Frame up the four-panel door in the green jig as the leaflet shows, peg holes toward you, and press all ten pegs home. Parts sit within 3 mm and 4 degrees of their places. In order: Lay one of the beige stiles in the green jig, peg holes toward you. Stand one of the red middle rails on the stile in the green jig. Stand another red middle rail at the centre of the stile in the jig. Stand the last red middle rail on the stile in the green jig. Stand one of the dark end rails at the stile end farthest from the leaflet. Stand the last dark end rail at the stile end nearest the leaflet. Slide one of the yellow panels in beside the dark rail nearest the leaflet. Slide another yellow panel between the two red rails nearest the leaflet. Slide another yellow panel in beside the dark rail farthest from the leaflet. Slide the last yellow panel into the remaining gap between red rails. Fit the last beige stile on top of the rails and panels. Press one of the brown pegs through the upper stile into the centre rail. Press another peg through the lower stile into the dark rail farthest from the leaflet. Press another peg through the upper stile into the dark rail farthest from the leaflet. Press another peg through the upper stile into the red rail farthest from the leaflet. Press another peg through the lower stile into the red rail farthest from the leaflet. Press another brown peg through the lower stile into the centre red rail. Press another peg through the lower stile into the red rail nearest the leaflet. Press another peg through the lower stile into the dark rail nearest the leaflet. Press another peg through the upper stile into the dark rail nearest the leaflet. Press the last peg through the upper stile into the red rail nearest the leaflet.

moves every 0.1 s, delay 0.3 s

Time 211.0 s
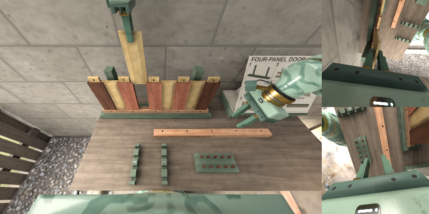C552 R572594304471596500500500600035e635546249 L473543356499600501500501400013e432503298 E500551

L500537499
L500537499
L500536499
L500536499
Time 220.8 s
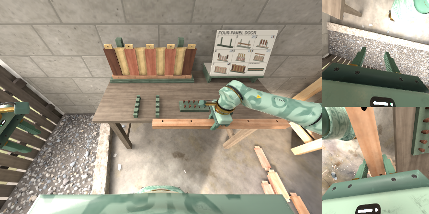C551 R562625318500600500500500600040e620562274 L391594285499600501519501402052e362548219 E500551

hold
hold
hold
hold
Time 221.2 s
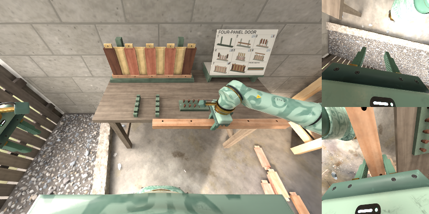C552 R562625318500600500500500600040e620562274 L391595285499600501519501402052e362547218 E500551

hold
R493492505500503499500
R486486513500506499500
R477478522500510500500
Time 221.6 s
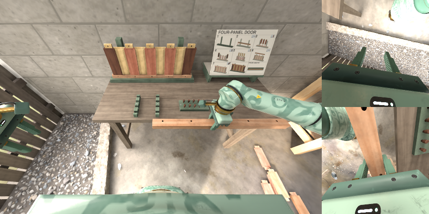C552 R562625318500600500500500600040e620562274 L391595285499600501519501402052e362547219 E500551

R471473528500512500500
R469470531501513500500
R469469532501514501500
R469469532501516501500
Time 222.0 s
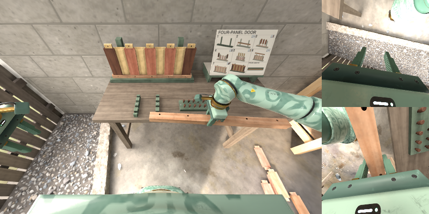C552 R557620323500600500510500600040e616561280 L391594285499600501519501402052e362547219 E500551

R470469532501517500500
R471469531501517500500
R474472529501516500500
R478475525501517500500
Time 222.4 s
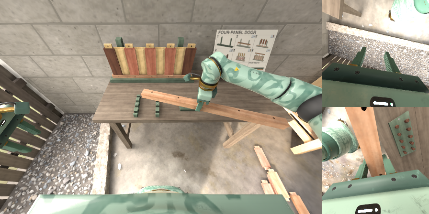C552 R544608336500600500532500595040e602557293 L391595285499600501519501402052e362547219 E500551

R482479520501517500500
R487484515501517500500
R491489510500517500500
R496493505500518500500
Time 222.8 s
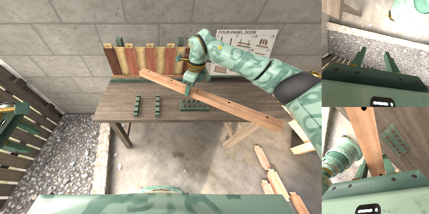C552 R531595350500600500559500580040e585549303 L391595285499600501519501402052e362547219 E500551

R499497501501517500500e498498501
R500498499500517500500
R500498499499517500500e499495501
R500498499499517500500
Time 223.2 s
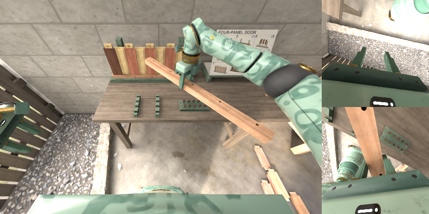C552 R528592354500600500577500564040e581548304 L391595285499600501519501402052e362547219 E500551

R500498499500516500500 L501499501
R501499499500517500500 L509499506498498499500
R501499499499517499500e499498500 L520499513495495497500
R500499500499517500500e499495501 L531499523491493495500
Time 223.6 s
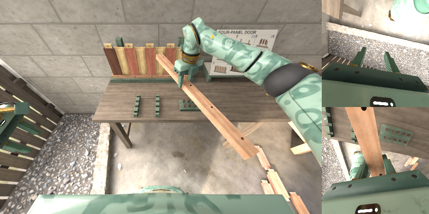C552 R528592354500600500591500540040e581547304 L391595285499600501519501402052e362547219 E500551

R498499500499517501500 L540498530489491493500
R495500498500517502500 L544497533488490492500
R492501496501516504500 L546497533488490492500
R487503494502515507500e505512497 L546497533489490492500
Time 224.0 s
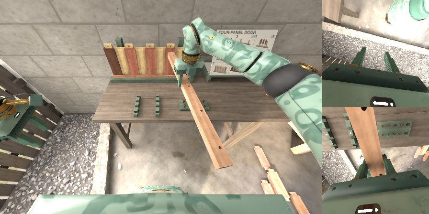C552 R528592354500600500599500514040e581547304 L399594290503600493525493403052e361542231 E500551

R483505493502514509500e506513496 L546497533489489492500
R479507492503513511500e505518495 L546497534489489492500
R476508491503511512500e505524493 L545497534489489492500
R474509490504510513500e505525492 L546496534488489491500
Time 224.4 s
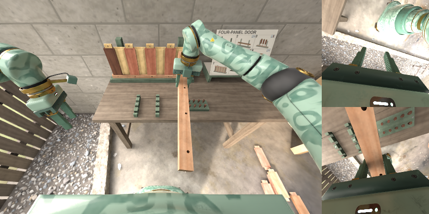C552 R524593353494600503599506488040e582551303 L418593305516596477537473411052e367533259 E500551

R473509490505510514500e505524491 L546496534488489491500
R473508490505510514500e504525490 L546496535489490492500
R473508489505509514500e503525490 L546496535489490492500
R474508490505509514500e503522490 L545496534489489492500
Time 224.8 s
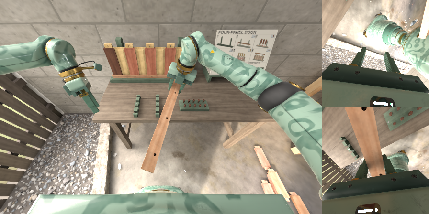C552 R513598349477596514591526468040e584563300 L439592321533587463547451427052e384533284 E500551

R473508491505509514500e502520490 L546497534489489492500
R473508490506509514500e501519490 L547501529489490493500
R475507491506509513500e500518491 L546507520491491494500
R480505492505507511500e500514492 L536512506495494496500
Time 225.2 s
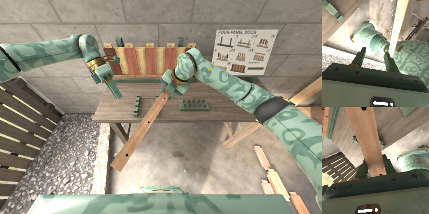C552 R503601346464590525579544457040e584571297 L456591334546577455550436442052e398536295 E500551

R485503493503504508500e499510494 L524514495498497498500
R492500495501501505500e500505497 L511509494
R497499497501500502500e501502499
Re501500500
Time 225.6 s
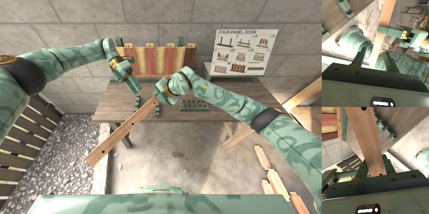C552 R493605343453579539562561451040e584578293 L474593343557567451551425457052e415544304 E500551

hold
R500498499499500501500
R500498499499501501500
L500500499
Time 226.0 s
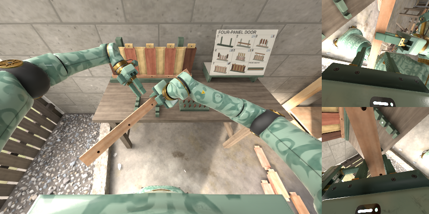C552 R491606342451577541559564451040e584579292 L477596342558566452551425458052e416545304 E500551

L500500498
hold
hold
hold
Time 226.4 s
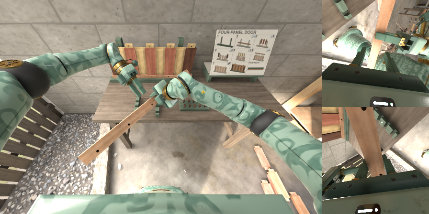C552 R491605342451577541558564450040e584579292 L477596342558566452551425458052e415545304 E500551

L507505496501501499500
L514511491
L518517487
L519518485
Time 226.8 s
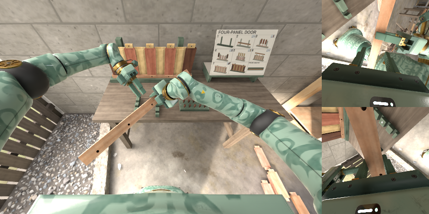C552 R491605342451577541559564450040e584579292 L477596341558566452551425458052e415545303 E500551

L517517485500500499500
L514514487
L508508492
L503502497
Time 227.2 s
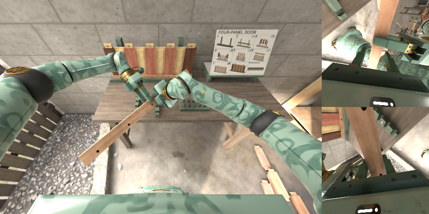C552 R491605342451577541559564450040e584579292 L485603336558566452550425457052e416550303 E500551

hold
L500499500500500500460
L500499500500500500460
L500499499500500500460
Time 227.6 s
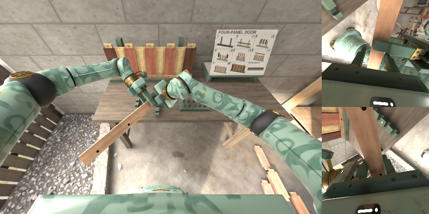C552 R491605342451577541559564450040e584579292 L488607333558565452549424457052e415552303 E500551

L500500499500500500490
L500500499501500500490
L500500499501500501490
hold
hold
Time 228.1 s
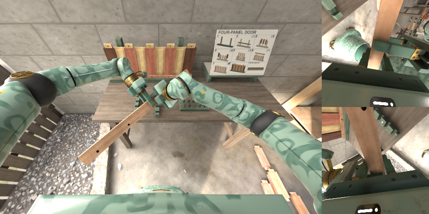C552 R491605342450577541558564450040e584579292 L488607333558565451549424457030e416553303 E500551

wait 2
R500499500500501500522
hold
L500498499500500500500
hold
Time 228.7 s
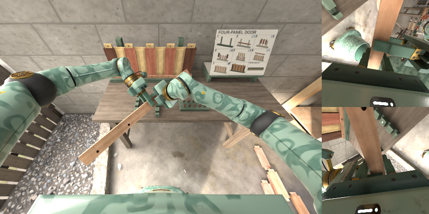C552 R491605342450576541558565451040e584580292 L488607333558565452549424457030e416552303 E500551

R503496496
R508488492 L500498500
R518481486500497498500 L500498500501501500500
R528478480501492496500 L500498500504503502500
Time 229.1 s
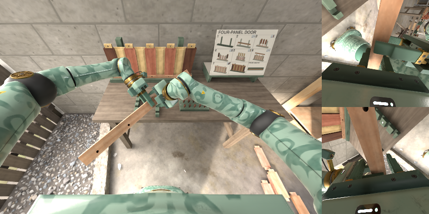C552 R491605343450576542558565450062e584580292 L488607333558566452549425457030e416552303 E500551

R534482478502487495500 L500497500507506503500
R534491479502484494500 L500496500510510505500
R533497481502482493500 L500495500511511506500
R533499482502482493500 L500494501512511506500
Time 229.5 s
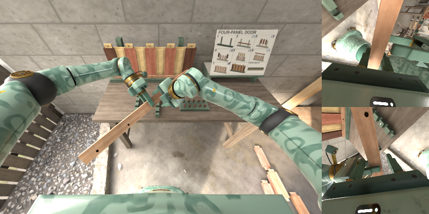C552 R498599337451577540562563454062e591575291 L488607334556567452549426454030e416552303 E500551

R534499482502482493500 L499491502512512505500
R534499482502482493500 L499487502512512505500
R534499482502482493500 L499485502512511506500
R534499482502482493500 L499483502512511506500
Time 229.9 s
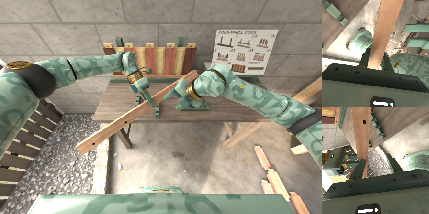C552 R512596329450581531577558473062e606569285 L488606334543579456546439435030e419546304 E500551

R534499482502482493500 L500481502512511505500
R534499481502482493500 L500479502512512505500
R535499481502482492500 L500476502512512506500
R535499482502482492500 L500473502512511506500
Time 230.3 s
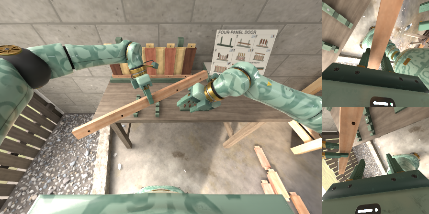C552 R527596322451585521586550496062e617563277 L487600335528589464537456418030e421537305 E500551

R535499483502482493500 L500471503512511505500
R534499482502482493500 L500469503512511505500
R535499482502482493500 L500467503512511506500
R535499482502483493500 L501465502512511506500
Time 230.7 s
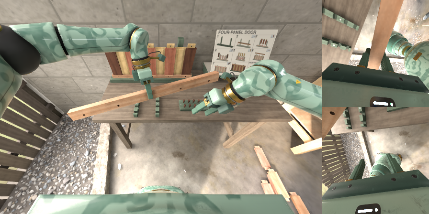C552 R542596315457589512589540521062e626556268 L487590336514596477524474406030e423527305 E500551

R535499483502483493500 L501468502511510504500
R535499483502482492500 L501475502508508503500
R535499483502482492500 L500484501505504502500
R535499483502483492500 L500492500
